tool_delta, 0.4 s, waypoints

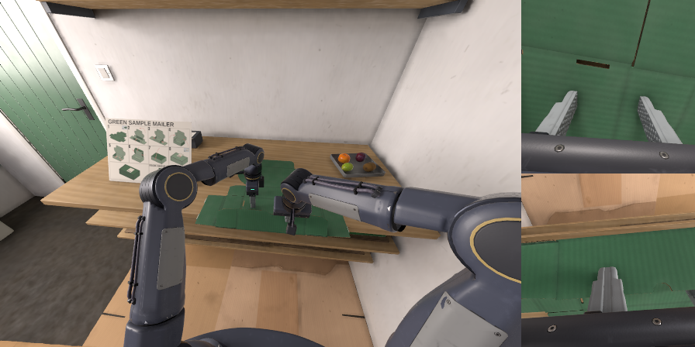R 103 503 391, 3 96 29, -100 0 10, 0. L -26 550 535, 1 100 0, 1 0 100, 70. Base. Camera 1415, 1 61 79, 100 -1 0

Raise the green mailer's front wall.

R488500513500503500500 L502498511500501501501 B500500500
